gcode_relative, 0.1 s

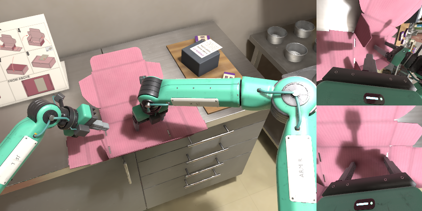R 667 -110 17, 22 3 -97, 14 -99 0, 88. L 656 44 79, 8 -67 -74, -9 -74 67, 0. Base. Camera 105 15 786, 62 -18 -76, -32 -95 -4

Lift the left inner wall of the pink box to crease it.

T1 G91 G1 X0.0 Y0.0 Z0.0 A0.0 B0.0 C0.0 S88.7
T2 G91 G1 X-7.8 Y24.7 Z-1.4 A-0.6 B0.0 C-0.3 S0.0
